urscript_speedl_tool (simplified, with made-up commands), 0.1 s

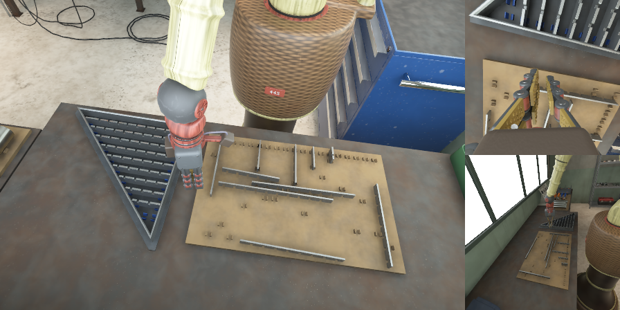R -71 622 343, 0 100 -1, -11 1 99, 12. Camera 714, 3 83 56, 100 -4 0

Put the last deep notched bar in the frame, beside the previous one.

speedl(in_tool([-0.274, 0.027, 0.002, -0.02, 0.00, -0.93]), a=5)
rq_move(232)
